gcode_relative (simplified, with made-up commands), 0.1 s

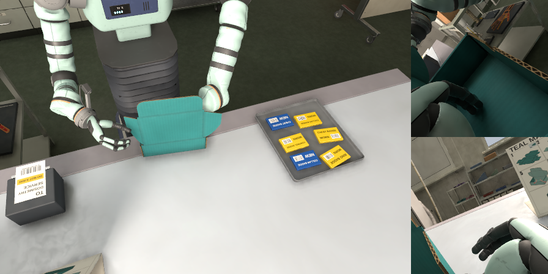R 558 -124 901, 24 92 -31, 97 -25 1, 29, tips 12 20 104, 17 61 106, 3 62 105. L 538 46 795, 6 -2 -100, 14 99 -1, 65, tips 13 0 105, 18 -78 106, 4 -78 105. Base. Camera 1071 -91 1541, -55 23 -81, 34 94 3

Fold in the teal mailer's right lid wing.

T1 G91 G1 X-1.1 Y11.4 Z-0.3 A0.0 B0.0 C0.0 S32.6
T2 G91 G1 X0.0 Y0.0 Z0.0 A0.0 B0.0 C0.0 S66.7
